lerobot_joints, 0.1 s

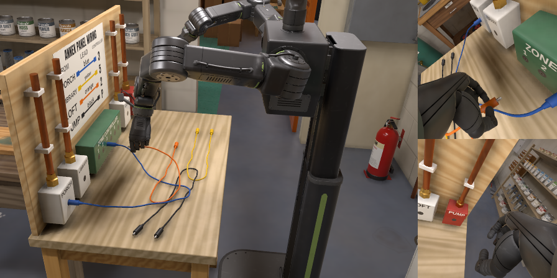R joints 133 78 -131 130 -120 74 -92, 463 -328 243, 6 10 -99, 86 -50 0, 12, tips 14 22 90, 14 57 92, 5 36 62, -8 33 56, -18 33 50. L joints 103 18 -129 94 -90 72 -11, 515 107 82, 12 -30 -95, 4 -95 31, 2, tips 15 -28 90, 15 -48 93, 5 -38 53, -8 -36 47, -19 -35 43. Torso joints 792. Base. Camera 197 1214 735, 6 -88 -47, -99 -10 4
{"right_j1.pos": 132.9, "right_j2.pos": 78.2, "right_j3.pos": -131.1, "right_j4.pos": 130.2, "right_j5.pos": -119.8, "right_j6.pos": 74.3, "right_j7.pos": -92.2, "right_grip.pos": 15, "right_thumb_x.pos": 13.8, "right_thumb_y.pos": 22.0, "right_thumb_z.pos": 90.3, "right_index_x.pos": 14.2, "right_index_y.pos": 57.5, "right_index_z.pos": 91.8, "right_middle_x.pos": 5.3, "right_middle_y.pos": 36.3, "right_middle_z.pos": 62.1, "right_ring_x.pos": -8.0, "right_ring_y.pos": 33.5, "right_ring_z.pos": 55.7, "right_little_x.pos": -17.9, "right_little_y.pos": 32.9, "right_little_z.pos": 49.9, "left_j1.pos": 102.8, "left_j2.pos": 17.7, "left_j3.pos": -129.0, "left_j4.pos": 94.0, "left_j5.pos": -89.7, "left_j6.pos": 71.8, "left_j7.pos": -11.0, "left_grip.pos": 3, "left_thumb_x.pos": 14.5, "left_thumb_y.pos": -28.3, "left_thumb_z.pos": 90.2, "left_index_x.pos": 15.1, "left_index_y.pos": -48.3, "left_index_z.pos": 92.6, "left_middle_x.pos": 5.5, "left_middle_y.pos": -38.0, "left_middle_z.pos": 52.9, "left_ring_x.pos": -8.2, "left_ring_y.pos": -36.4, "left_ring_z.pos": 47.2, "left_little_x.pos": -18.6, "left_little_y.pos": -34.7, "left_little_z.pos": 42.8, "t1.pos": 792.4, "forward.pos": 0.0, "left.pos": 0.0, "turn_left.pos": 0.0}

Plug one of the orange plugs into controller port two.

{"right_j1.pos": 132.9, "right_j2.pos": 78.2, "right_j3.pos": -131.1, "right_j4.pos": 130.1, "right_j5.pos": -119.7, "right_j6.pos": 74.3, "right_j7.pos": -92.2, "right_grip.pos": 15, "right_thumb_x.pos": 13.8, "right_thumb_y.pos": 21.9, "right_thumb_z.pos": 90.3, "right_index_x.pos": 14.2, "right_index_y.pos": 58.1, "right_index_z.pos": 91.9, "right_middle_x.pos": 5.3, "right_middle_y.pos": 36.3, "right_middle_z.pos": 62.2, "right_ring_x.pos": -8.0, "right_ring_y.pos": 33.4, "right_ring_z.pos": 55.7, "right_little_x.pos": -17.8, "right_little_y.pos": 32.9, "right_little_z.pos": 49.9, "left_j1.pos": 100.7, "left_j2.pos": 16.1, "left_j3.pos": -128.6, "left_j4.pos": 87.7, "left_j5.pos": -88.6, "left_j6.pos": 71.8, "left_j7.pos": -15.2, "left_grip.pos": 1, "left_thumb_x.pos": 17.6, "left_thumb_y.pos": -46.8, "left_thumb_z.pos": 79.2, "left_index_x.pos": 20.1, "left_index_y.pos": -29.4, "left_index_z.pos": 78.2, "left_middle_x.pos": 5.5, "left_middle_y.pos": -38.0, "left_middle_z.pos": 52.8, "left_ring_x.pos": -8.2, "left_ring_y.pos": -35.9, "left_ring_z.pos": 47.6, "left_little_x.pos": -18.2, "left_little_y.pos": -34.9, "left_little_z.pos": 43.6, "t1.pos": 792.4, "forward.pos": -0.1, "left.pos": -0.2, "turn_left.pos": 0.0}
